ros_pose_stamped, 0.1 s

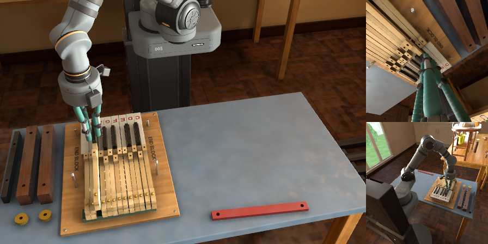R 420 -259 103, -2 -1 -100, 0 -100 1, 17. Base. Camera 1219 -150 840, -72 14 -67, 19 98 0
pose: {position: {x: 0.4204, y: -0.2585, z: 0.1032}, orientation: {x: 1.000, y: 0.002, z: -0.009, w: 0.003}}
gripper: {position: 0.0172}
base: {forward: 0.0000, left: 0.0000, turn_left: 0.000}

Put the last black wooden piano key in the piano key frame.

pose: {position: {x: 0.4212, y: -0.2597, z: 0.1002}, orientation: {x: 1.000, y: 0.002, z: -0.011, w: 0.012}}
gripper: {position: 0.0117}
